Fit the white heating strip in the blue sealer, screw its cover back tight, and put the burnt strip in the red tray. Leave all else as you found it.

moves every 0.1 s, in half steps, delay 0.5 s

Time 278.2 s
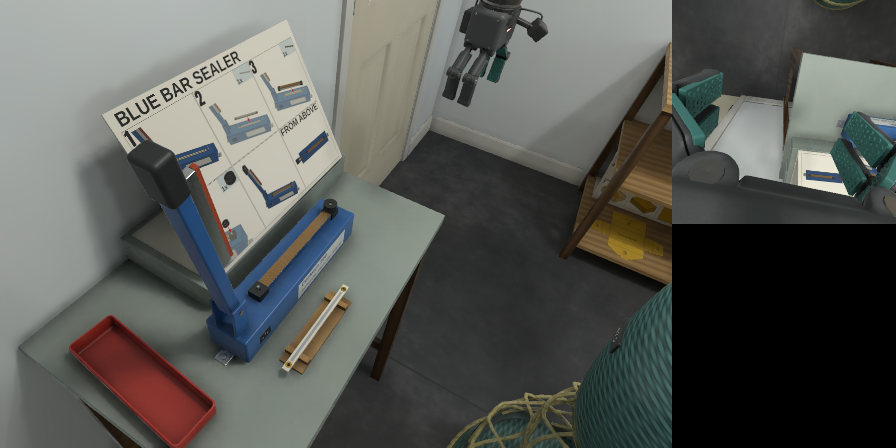C546 R569597434500600500437500422112e687527453

hold
B500500506
B500500520
R498500499 B500500537
R495500497 B500500550
R495500497 B500500557
B500500557
B500500550
B500500538
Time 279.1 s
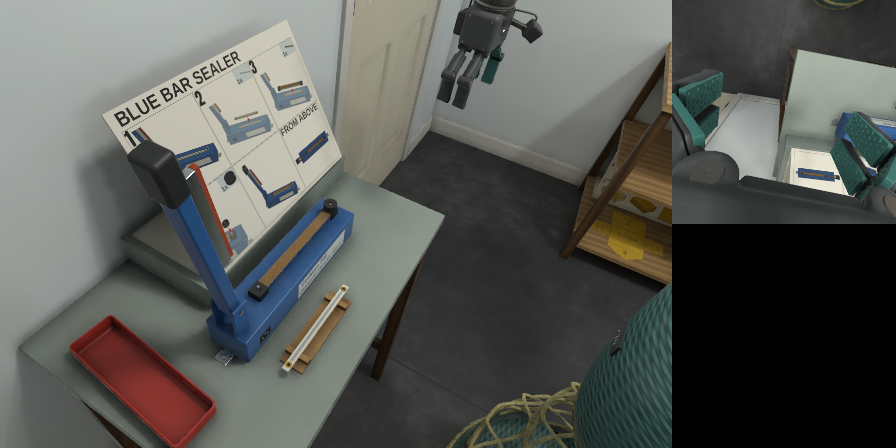C546 R564597430500600500441500420112e683527454

B500500519
R504498500
R506498502
hold
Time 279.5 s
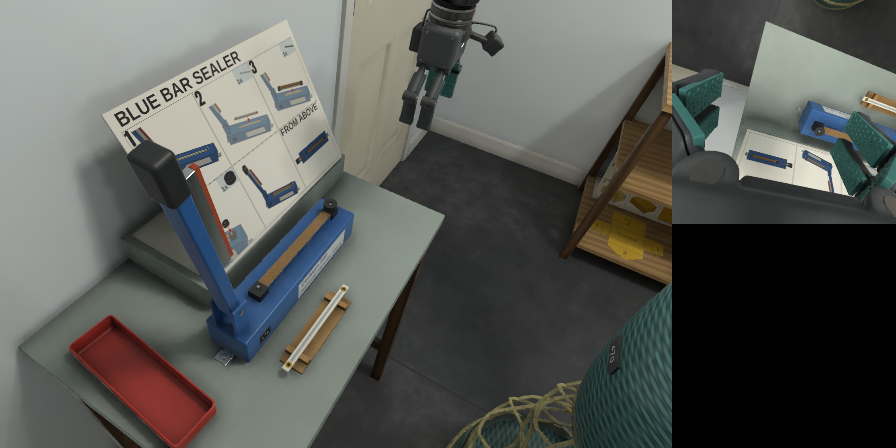C546 R543597411500600500455500411112e657527455

hold
hold
hold
R484514496500534500460
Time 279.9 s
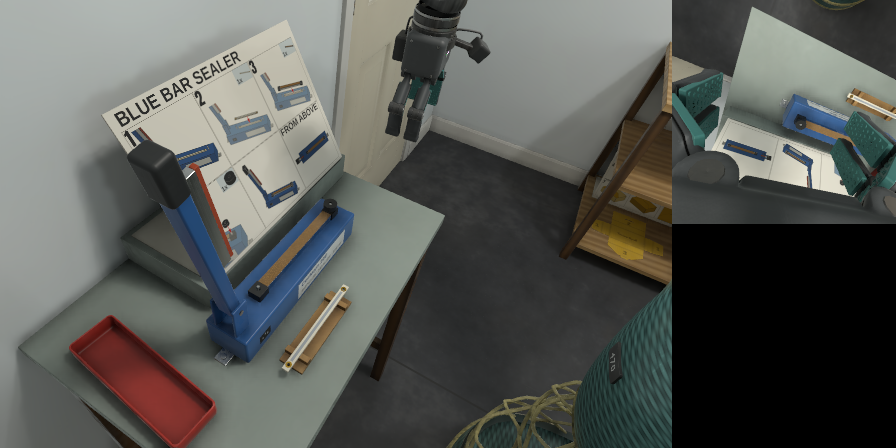C546 R538597405500600500460500409112e646527455

R466528492500568500460e470470466
R456534490500584500460e460466456
R454538490500592500466e456462448
R454538492500594500500e454460442
R454538490500594500500e452462438
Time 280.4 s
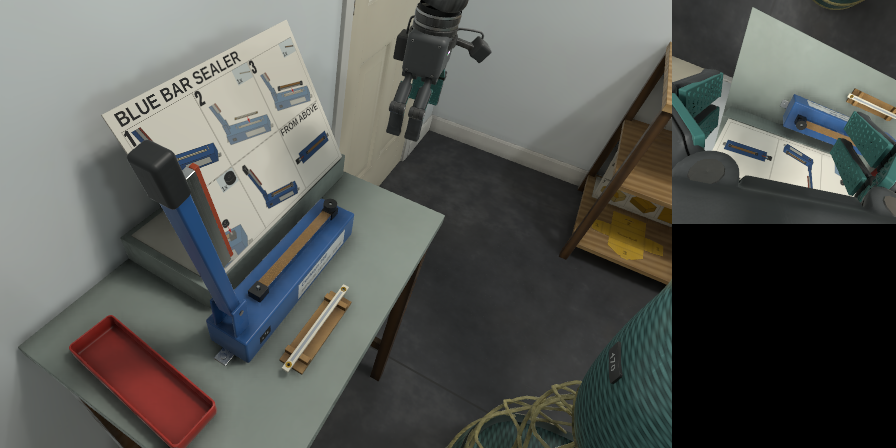C546 R538597406500600500460500409112e647527455

R452540490500596502500e451464432
R454538492502594502500e451468430
R454538492500596500500e447470426
R454538490500594502500e443474424
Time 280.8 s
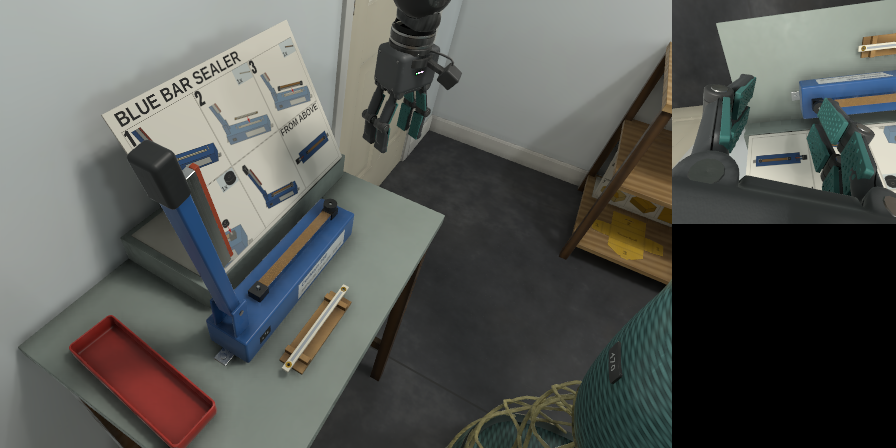C546 R530604404501600500414500449060e638519445

R454538490502594502500e443478422
R456536490500592502500e443484420
R460534492500584500500
R466528494500570500500e449484406
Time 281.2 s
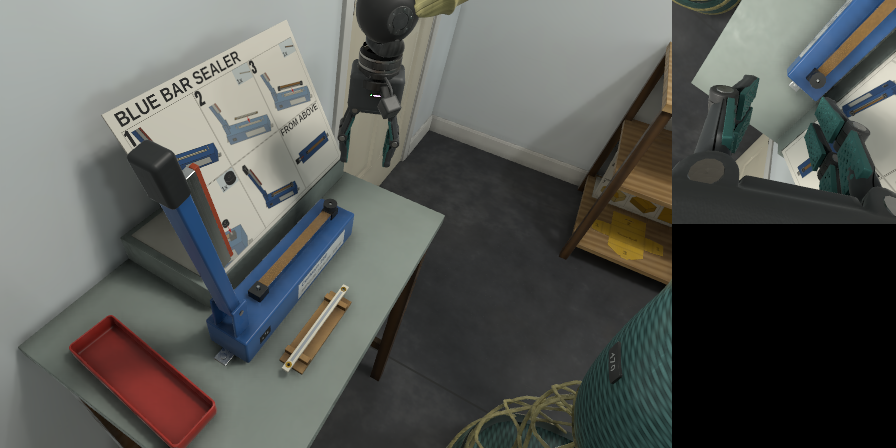C546 R519613402501600500402501519060e627511431

R480516496502540502500e471486430
R494502498502512502500e492494474
hold
R500500500
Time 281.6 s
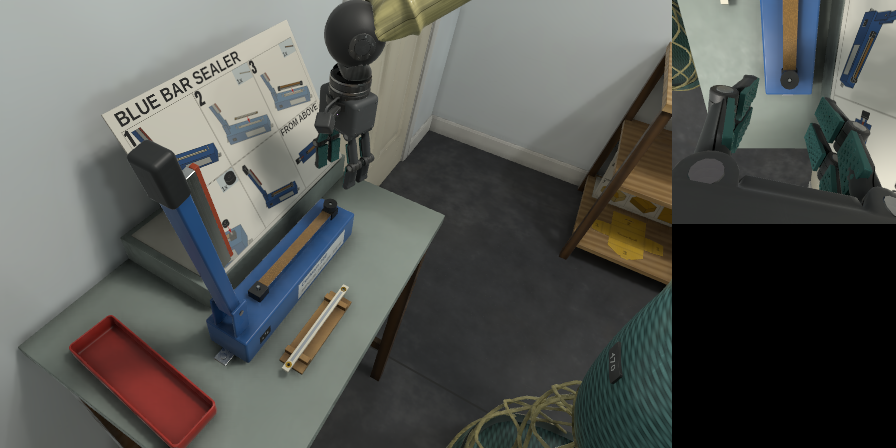C546 R509621400500600500439501579060e614507413

hold
hold
hold
hold
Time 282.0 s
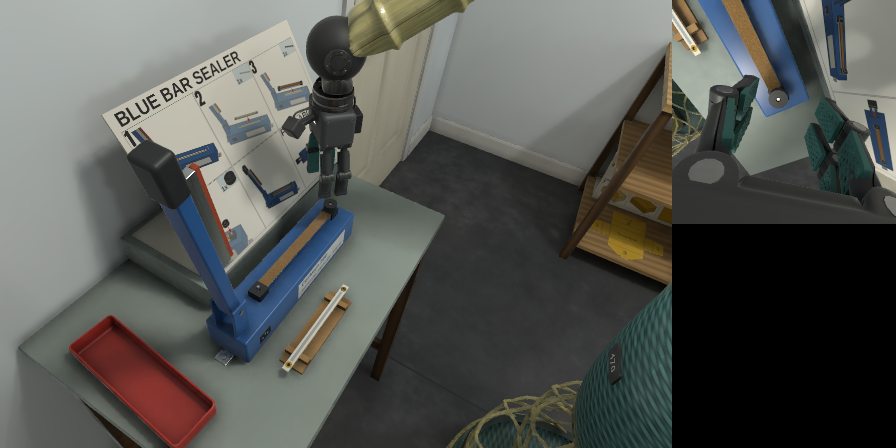C546 R504625399500600500469500595060e607505400

R500500498
hold
hold
R508522498500500500482e494498482
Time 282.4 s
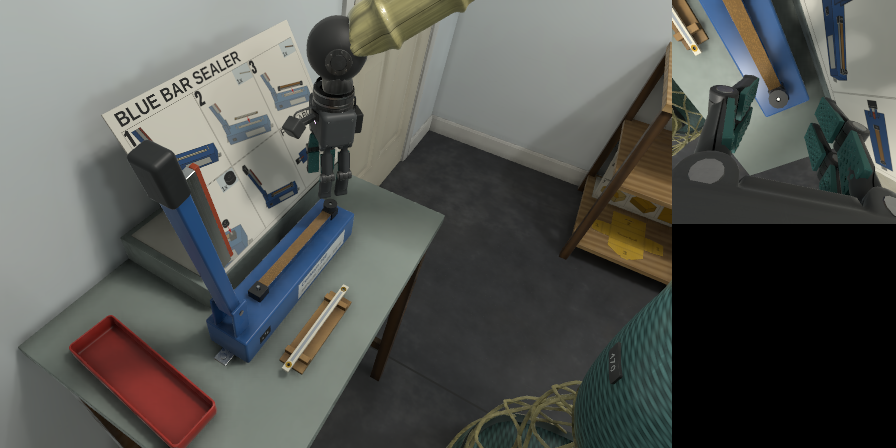C546 R504625399500600500468500595060e607504400

R514544496e484496466
R514552496e476500462
R510550498e472502462
R504542500e476506470
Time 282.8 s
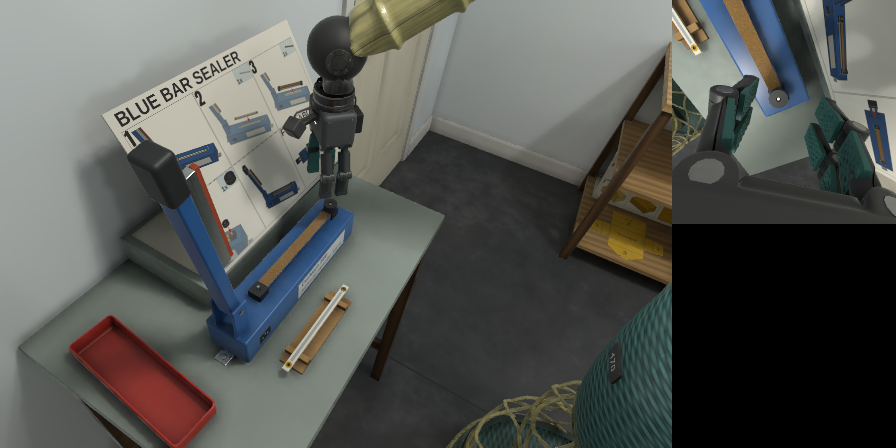C546 R504625399500600500468500595060e607504400

R502530500e482506478
R500514500e490502488
hold
hold
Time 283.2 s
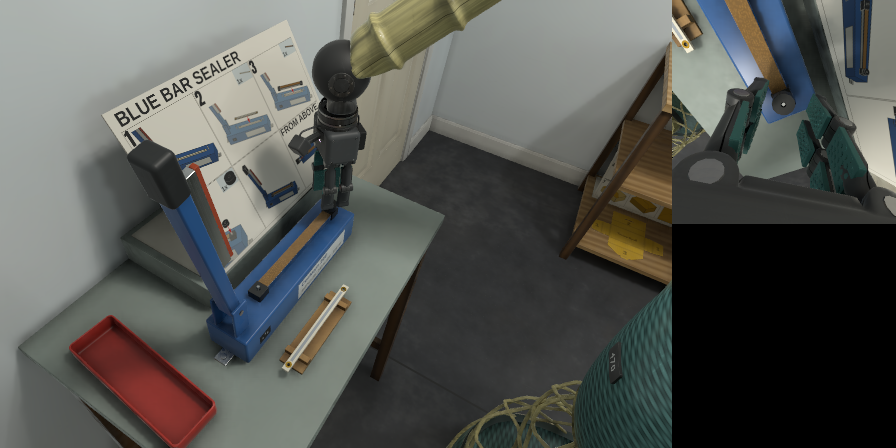C546 R507634398500600500468500595042e603504394

hold
R500500500
hold
hold
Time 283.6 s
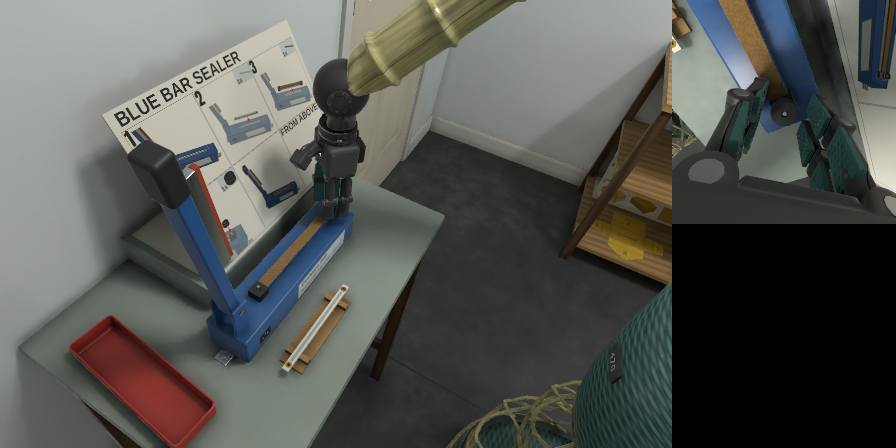C546 R507640398500600500468500595042e599505389

R500500502
hold
R500500500
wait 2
R500500498500500500460e498500490
R500500498500500500460e496498482
R500498498500500500460
R500498498500494500500
R500498498500462500500e504502514
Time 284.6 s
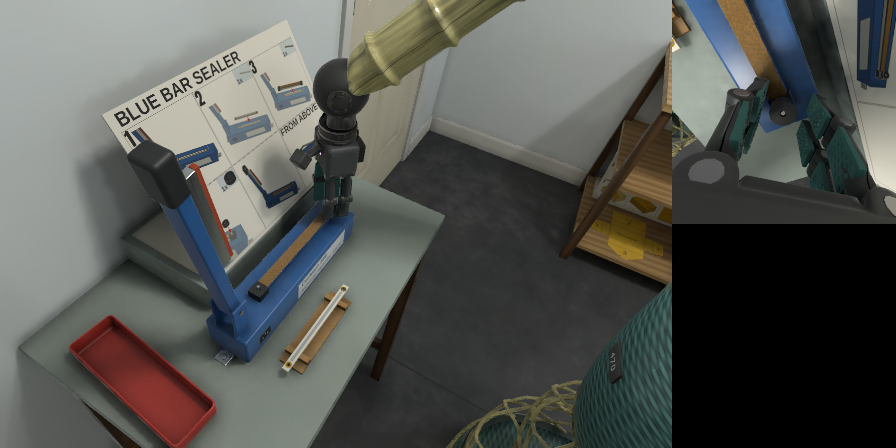C546 R507640399500600500468500595042e599505389

R500498498500428500500
R500498498500408500500
R500498496500400500500e517520588
R500498496500396500500
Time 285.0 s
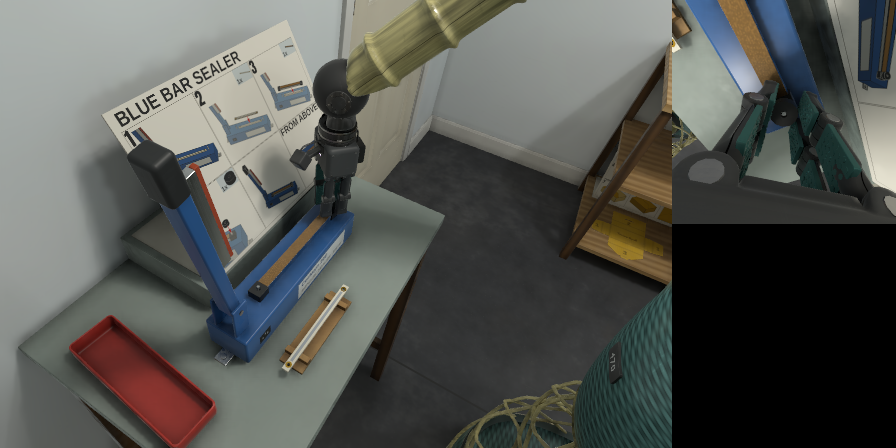C546 R507640398500600500468500595023e599505387

R500498496498396500500
R500498496498396500500e515536592
R500498498498396500500
R500498498496396500500
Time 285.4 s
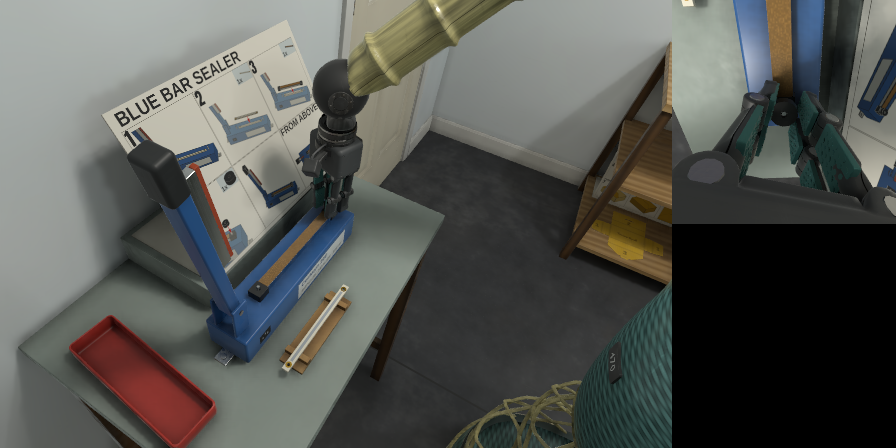C546 R507640398501600500428500570023e600507395

R500498496496396500500e511548584
R500498496498396500500
R500498496498396500500e505552572
R500498496498396498500
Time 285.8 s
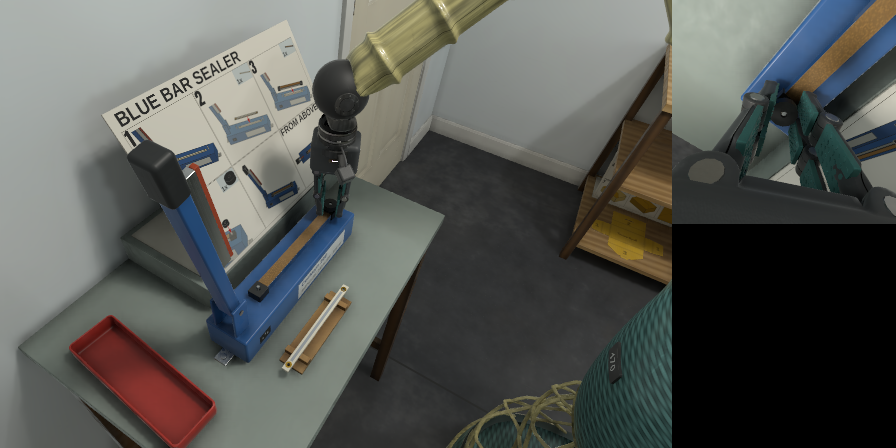C546 R507640399500600501400500498023e603513414

R500498496498396498500e504554562
R500498496498398500500
R500498496498398500500e502550550
R500498496498396500500
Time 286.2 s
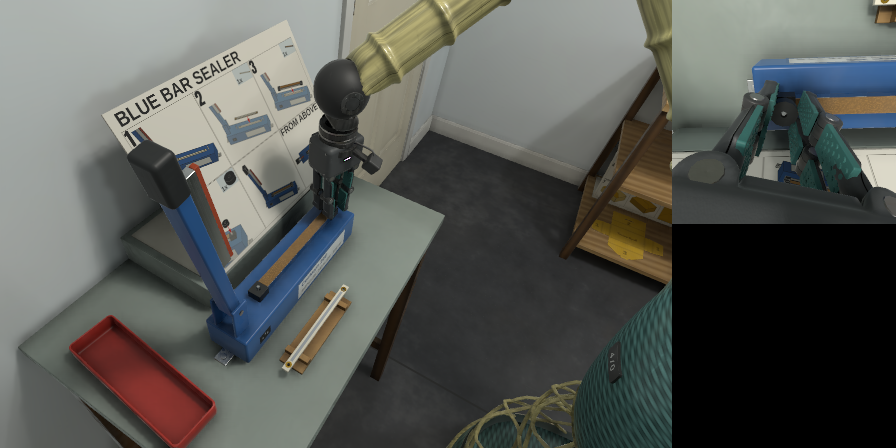C546 R507640399500600501432501427023e606521430

R500498496498396500500e500548540
R500498496498396500500
R500498496498396500500e500546534
R500498496498396500500
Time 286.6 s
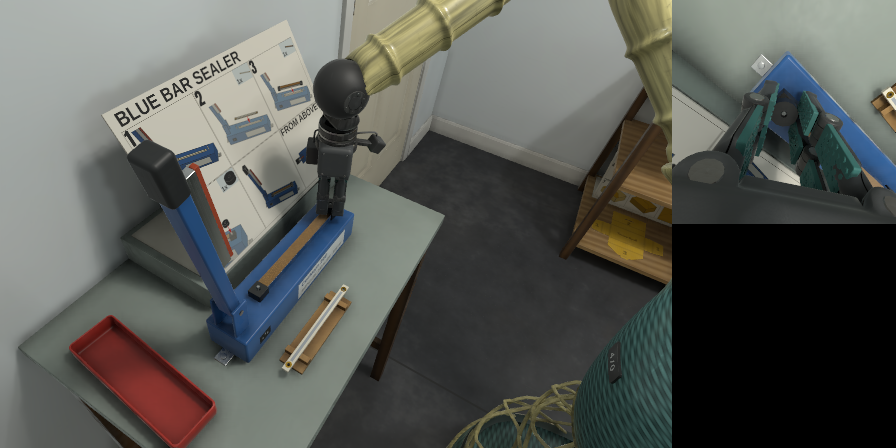C546 R507640399500600501504501400023e607532443

R500498496498396500500e498542528
R500498496500396500500e498542528
R500498496500396500500
R500498494498398500500e498536520
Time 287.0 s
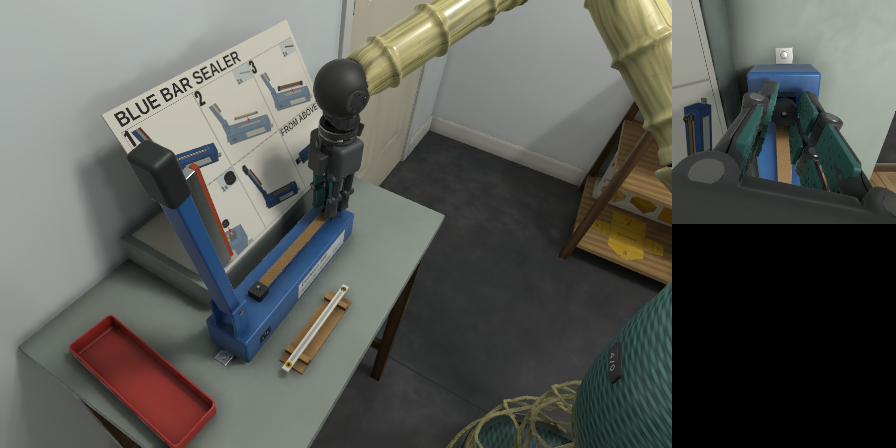C546 R507640399500600501574501433023e607542451

R500498494498396500500
R500498496498396500500e496536518
R500498494500396500500
R498498494500396500500e494532514
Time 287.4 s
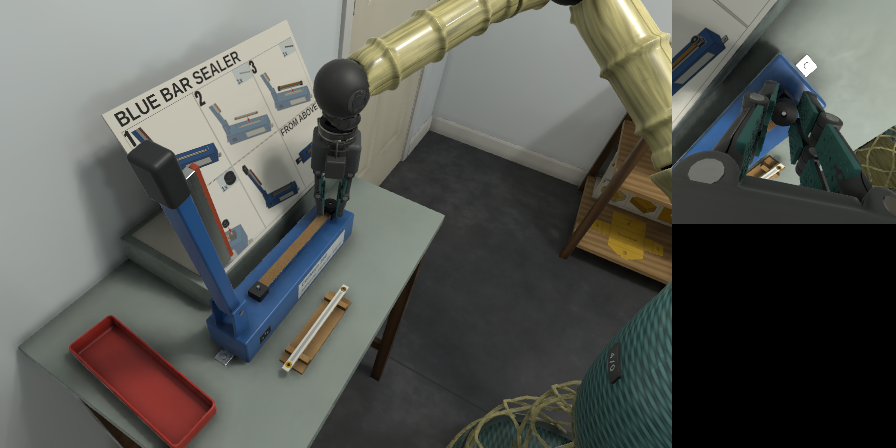C546 R507640399500600501600500507023e606551458

R498498494498396500500
R500498494498402500500e496534514
R500498494500410500500e494544516
R500498494500428500500
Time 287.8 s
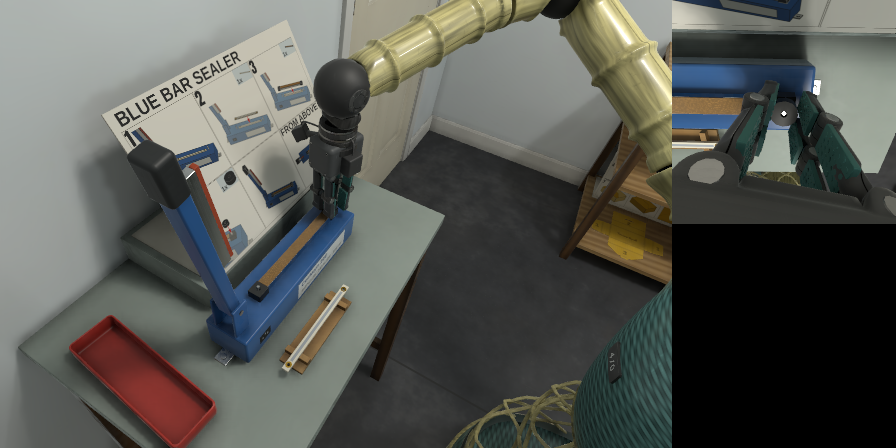C546 R507640399500600500565500576023e606559462

R498498494498462500500
R500498494
hold
hold
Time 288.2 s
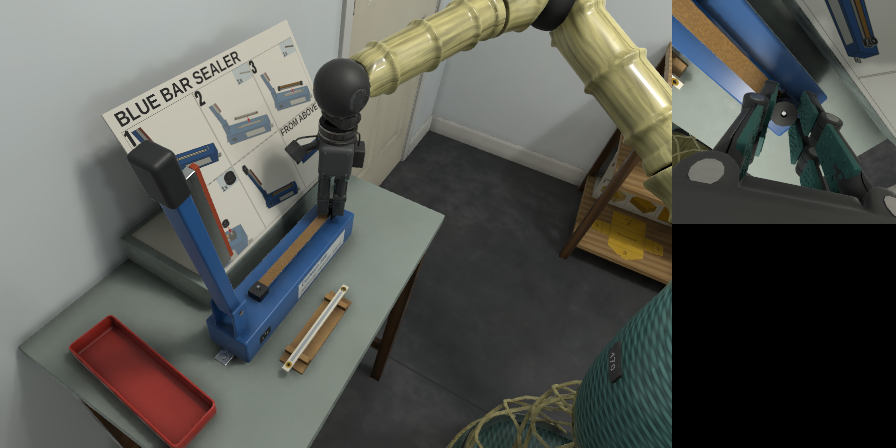C546 R507640399500600500492500600023e605565465

R500498494498500500512
hold
hold
R500500498500502500500
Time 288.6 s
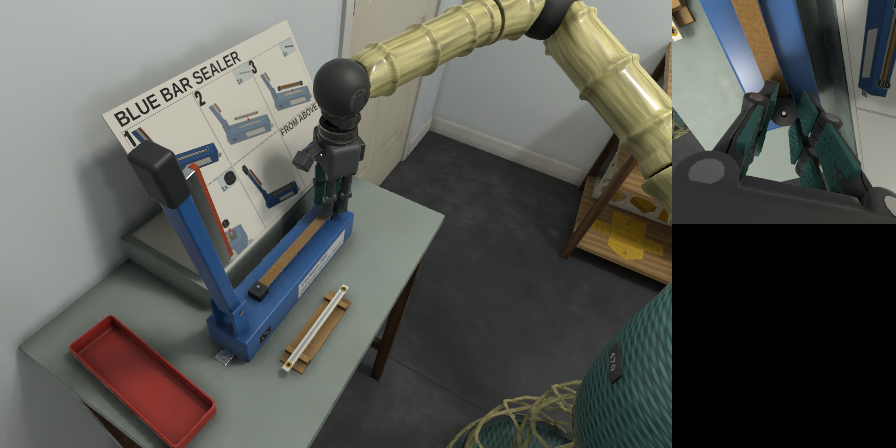C546 R507640399500600500460500591023e605570466

R500500500500518500500
R500500500500558500500e502492498
R500498500500590500500
R500500500500602500500e502476490
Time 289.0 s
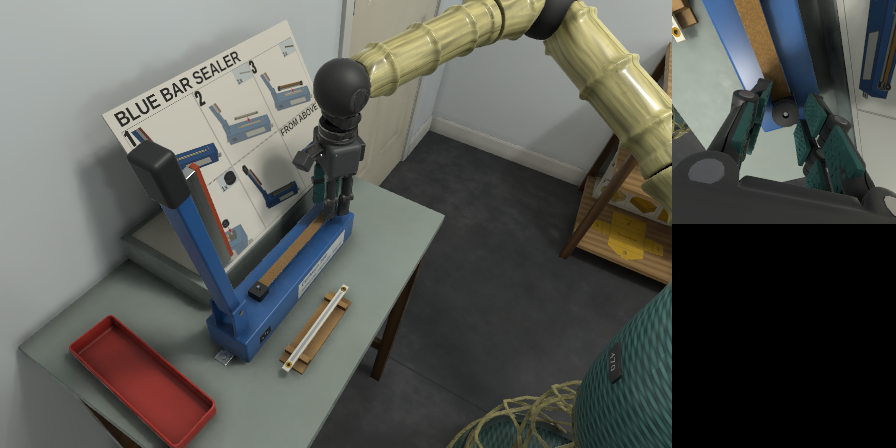C546 R507640398500600500459500591035e605569466

R500500498500604500500
R500500498500602498500e500474488
R500498498500602500500
R500498500500604500500e504472488
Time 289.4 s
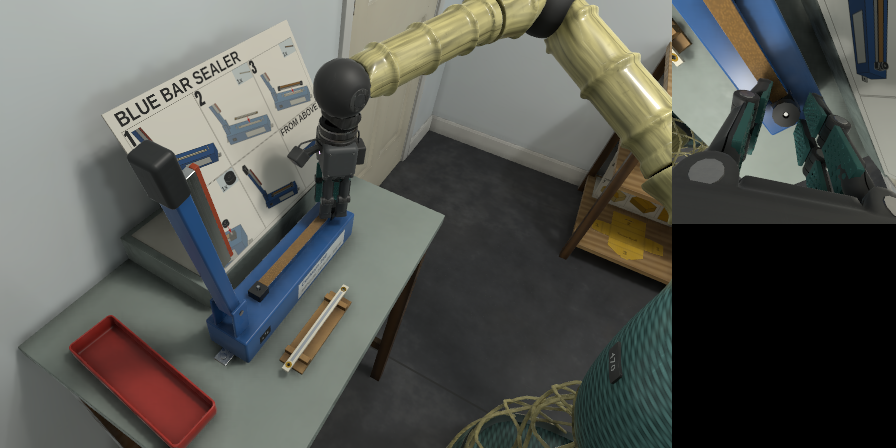C546 R507640398500600500488500599035e605569466

R500498500500604500500
R500500500500604500500e504470486
R500500498500604500500
R500498500500604500500e504466482
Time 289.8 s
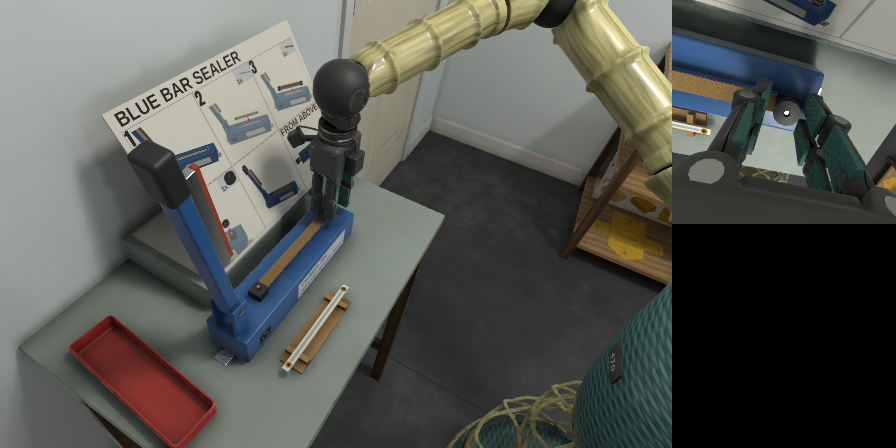C546 R507640398500600500562500578035e605563463

R500498500500602500500
R500500500500604500500e502464478
R500498498500604500500
R500498500500602498500e500464474
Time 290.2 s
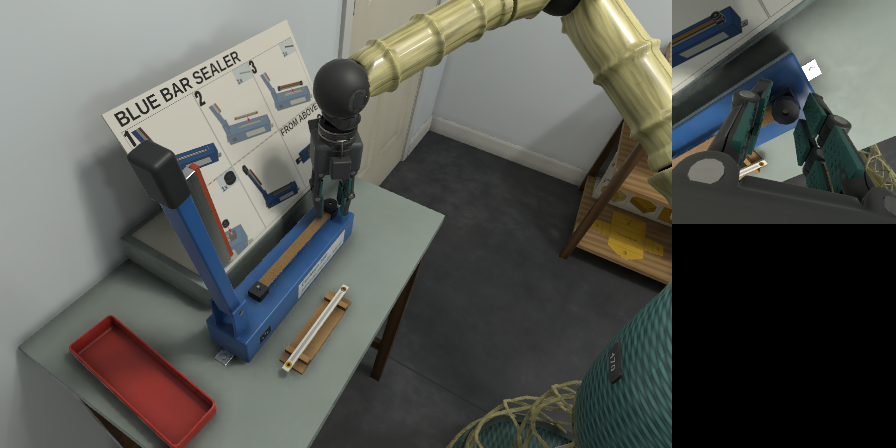C546 R507640398500600500600500509035e606556460

R500498498500602500500
R500500500500604500500e502460468
R502498500500604500500
R500500500500604500500e500458462
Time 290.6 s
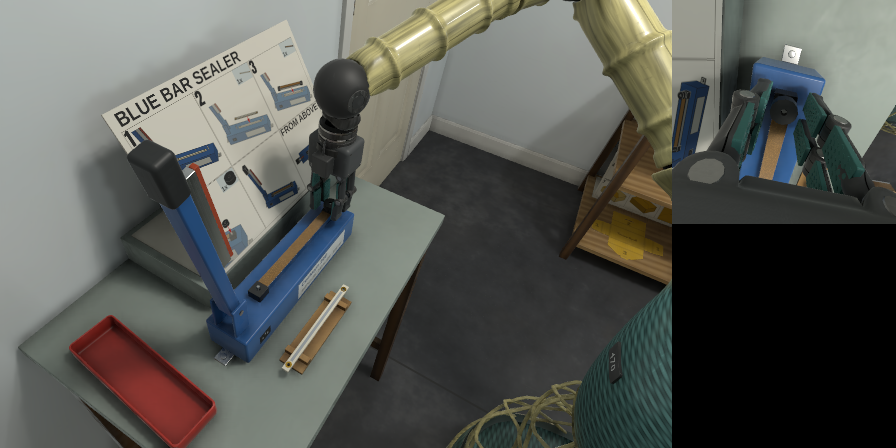C546 R507640398500600500576500435035e607548456

R500500498500604500500
R500500498500602500500e496456456
R500498500500602500500
R500498500500602500500e496454446
